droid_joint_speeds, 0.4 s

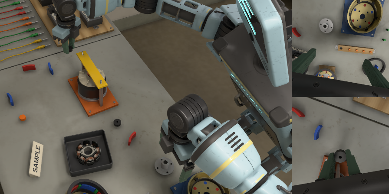R joints 129 55 -91 57 90 -94 -125, 602 -526 106, 0 -1 -100, -79 -61 1, 25. L joints 141 30 -86 100 -73 99 -107, 487 112 217, 1 -1 -100, 0 100 -1, 110. Torso joints 316. Base. Camera 810 478 1029, -32 -56 -76, -91 40 9

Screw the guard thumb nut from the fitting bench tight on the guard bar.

[0.30, 0.03, 0.10, 0.53, 0.09, -0.39, -1.03, 0.91, -0.01, 0.00, -0.01, 0.00, -0.01, -0.01, 0.00, 0.00, 0.004, 0.000, 0.000, 0.000]
